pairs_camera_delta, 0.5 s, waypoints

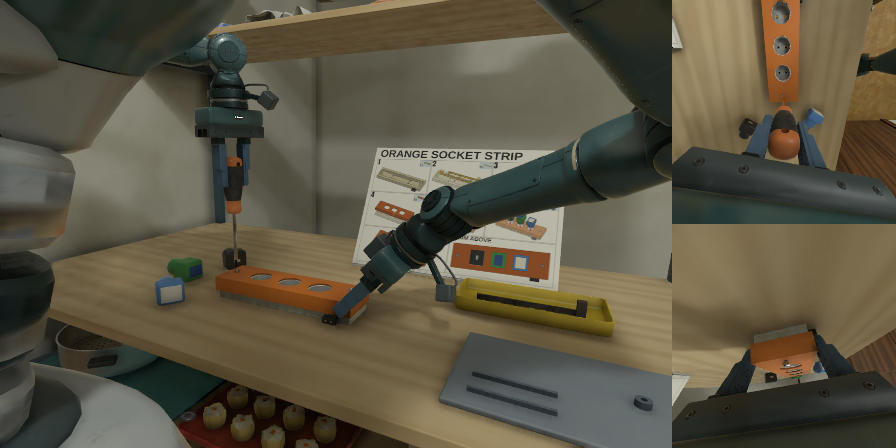R 29 121 657, -61 65 44, -45 17 -88, 78. L -184 -79 722, 0 98 19, -65 15 -74, 33. Base. Camera 281, 1 -98 -20

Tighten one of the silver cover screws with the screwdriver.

R: position x=+0 y=+0 z=+0 grip=-10 | L: position x=-1 y=+9 z=+3 rotation rx=+0.0 ry=+6.2 rz=+0.9 grip=-33 | base forward=+0 left=+0 turn_left=+0.0
